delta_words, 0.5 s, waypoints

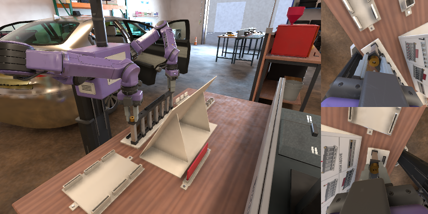R -126 387 663, 0 100 0, -99 0 13, 25. L 65 386 1024, 1 100 0, 31 0 -95, 37. Base. Camera 537, 0 45 89, 100 1 0

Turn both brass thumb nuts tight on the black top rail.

R up 2 cw 1 close 24 L right 0 ccw 1 close 37
